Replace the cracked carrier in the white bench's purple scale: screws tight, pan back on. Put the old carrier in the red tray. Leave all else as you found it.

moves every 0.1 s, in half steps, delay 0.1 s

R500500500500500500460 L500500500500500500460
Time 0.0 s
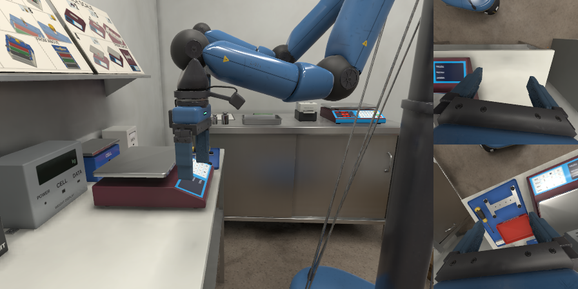C515 R487522519500600500474500403094e563487515 L488549380500600500474500403094e565504399

R514508507500502500460 L502500518500502500460
R535520517500504502460 L506502544500504502460
R556536528501506504500 L510506572502504502460
R570546537499510504460 L513506591502506502460
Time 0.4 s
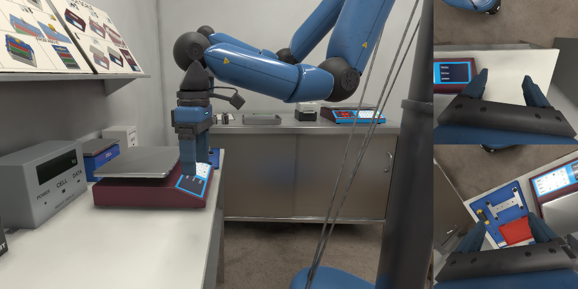C515 R491525522499600500472500404081e566490515 L489550386499600500472500404066e566505401

R579550540499510504460 L513506604503508503460
R581552541501510504460 L514506606503508503460
R581552541501510504460 L513508604503508503470
R579552540501510504469 L511510604503508503500
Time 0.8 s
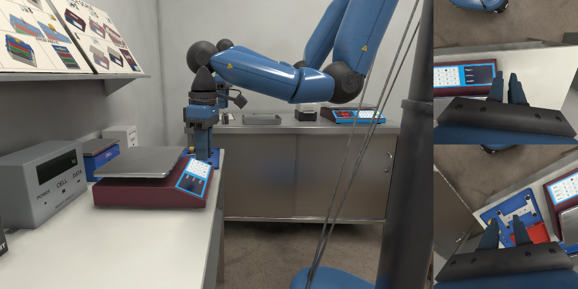C515 R509536531495600500465499406024e584501517 L492551409497600502467501406008e571507407

R579552540501510504500 L511510604503508503500
R579554540501512506500 L511508604505508503500
R579552540501512506500 L513506604504508501500
R579550540501510504500 L512506606502508502500
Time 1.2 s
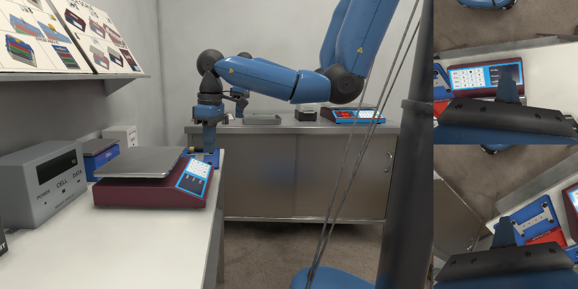C515 R526548539491600501457497410000e603508517 L495554432495600504461502408000e574507411

R567542534501508504500 L512508606503508503500
R548532524500506502500 L512508606505508503500
R528520514 L511508602505508503500
R512508506500502500500 L510508600503508503500
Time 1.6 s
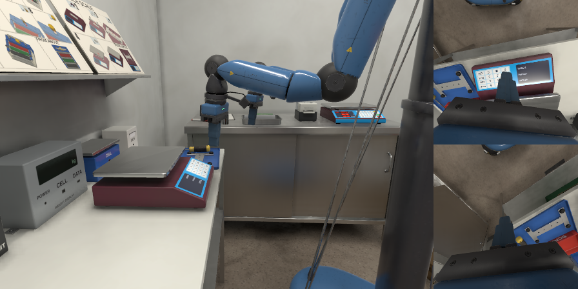C515 R539556546489599502452496412000e618510514 L497555455494600506456502410000e573507417

L509508586502506502500
L506504564502506502500
L504502538
L502500516
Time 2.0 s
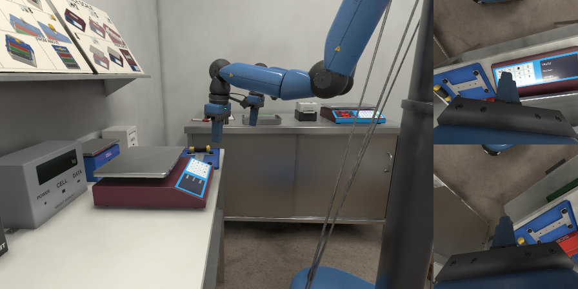C515 R540557546489599502452496413000e619510513 L499557472492599507451503413000e570505423

L500498502502500500500
L500498498
hold
hold
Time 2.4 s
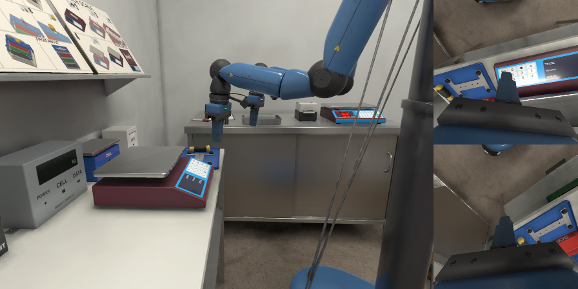C515 R540557546489599502452496413000e619510513 L499557473493599508451503413000e570505424

hold
R500500500 B503500505
B509501512
B515502519
B520503526
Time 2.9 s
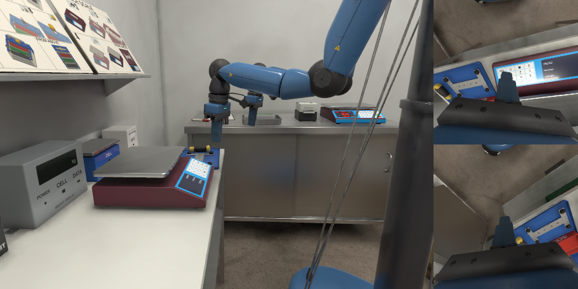C515 R536557544489599501454496411000e613510513 L497556470492599508453503412000e568505423

B524504532
B528505537
B531506542
B534506545
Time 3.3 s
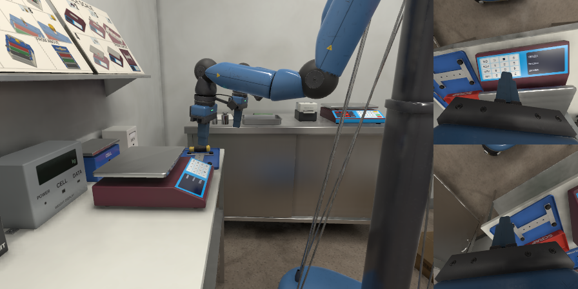C515 R518557537489599500462496408000e600510513 L486557460492599507461503408000e562505419

B535506547
B535506547
B534506546
B532506544
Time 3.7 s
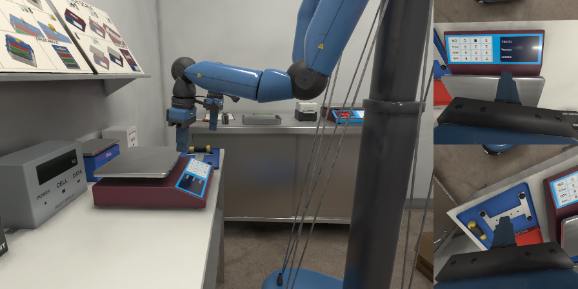C515 R492557521489599499475496403000e577510509 L471557440491599506475503403000e552505410

B530506540
B526505536
B522503530
B517502524
